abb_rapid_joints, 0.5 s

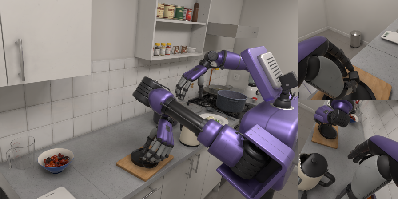R joints 126 54 -106 100 127 -64 -29, 698 -290 330, 0 0 -100, 33 95 0, 166, tips 26 -14 217, 37 177 219, 7 178 220, -22 179 213, -48 176 183. L joints 113 12 -123 99 113 -110 -125, 622 281 92, 29 48 -83, 84 -54 -2, 32, tips 26 -56 216, 37 -117 220, 7 -110 218, -22 -110 213, -48 -113 191. Torso joints 467. Camera -146 1219 875, 60 -72 -34, -74 -66 10
T_ROB_R: MoveAbsJ [126.1,54.1,-106.4,100.4,127.4,-64.0,-29.1], vmax, fine, tool0;
T_ROB_R: g_MoveTo 165.7;
T_ROB_R: Set_thumb [26.0,-14.2,217.5];
T_ROB_R: Set_index [37.2,177.5,219.0];
T_ROB_R: Set_middle [6.9,177.8,219.6];
T_ROB_R: Set_ring [-22.0,178.8,213.1];
T_ROB_R: Set_little [-48.4,175.9,182.7];
T_ROB_L: MoveAbsJ [112.7,11.7,-122.6,98.7,113.4,-109.6,-125.1], vmax, fine, tool0;
T_ROB_L: g_MoveTo 31.8;
T_ROB_L: Set_thumb [26.1,-55.6,216.1];
T_ROB_L: Set_index [37.5,-117.1,219.7];
T_ROB_L: Set_middle [6.9,-110.2,217.5];
T_ROB_L: Set_ring [-21.9,-110.3,212.5];
T_ROB_L: Set_little [-47.7,-113.2,190.8];
Set_torso [467.0];

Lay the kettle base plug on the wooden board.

T_ROB_R: MoveAbsJ [126.0,54.1,-106.4,100.4,127.5,-64.0,-29.1], vmax, fine, tool0;
T_ROB_R: g_MoveTo 165.4;
T_ROB_R: Set_thumb [25.8,-13.8,217.4];
T_ROB_R: Set_index [37.2,177.7,219.0];
T_ROB_R: Set_middle [7.0,178.0,219.6];
T_ROB_R: Set_ring [-21.9,179.2,213.2];
T_ROB_R: Set_little [-48.6,177.5,182.4];
T_ROB_L: MoveAbsJ [109.7,13.2,-122.9,85.3,122.0,-112.1,-121.9], vmax, fine, tool0;
T_ROB_L: g_MoveTo 16.8;
T_ROB_L: Set_thumb [28.2,-66.8,213.2];
T_ROB_L: Set_index [36.8,-105.3,216.7];
T_ROB_L: Set_middle [6.9,-110.2,217.6];
T_ROB_L: Set_little [-47.6,-113.2,190.8];
Set_torso [467.9];
